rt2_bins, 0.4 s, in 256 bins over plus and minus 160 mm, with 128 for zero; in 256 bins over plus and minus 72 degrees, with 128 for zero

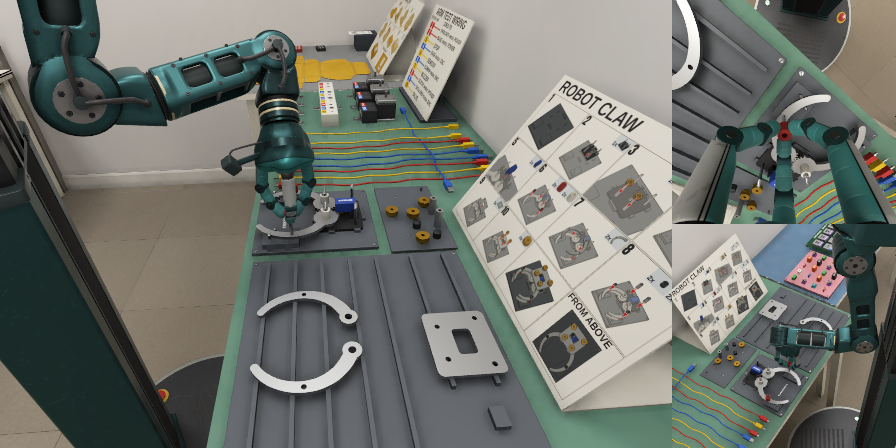R 250 -61 70, 0 0 -100, 36 93 0, 11, tips 0 -14 152, 13 7 152, -11 7 152. Base. Camera 17 -581 446, 43 69 -58, 84 -54 -2

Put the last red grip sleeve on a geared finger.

0 128 128 123 128 128 128 255 128 128 128 128 128 128 128 128 128 128 128 128
